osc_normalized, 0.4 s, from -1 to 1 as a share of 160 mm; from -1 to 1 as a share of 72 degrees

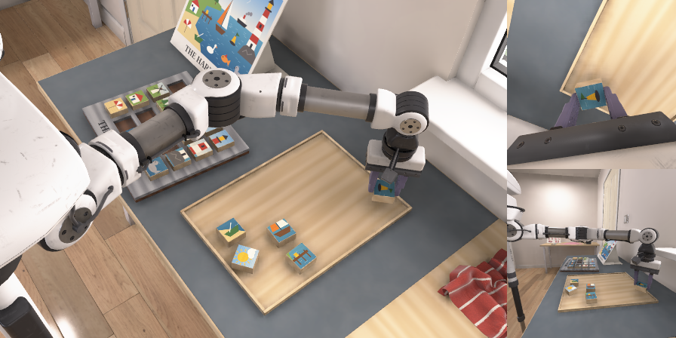R 835 -253 60, -1 0 -100, -58 81 1, 44. Base. Camera 100 -552 982, 47 44 -76, 71 -71 3

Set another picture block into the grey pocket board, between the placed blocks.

[-0.175, 0.334, 0.093, -0.005, 0.002, 0.070, 0.38, 0.000, 0.000, 0.000]
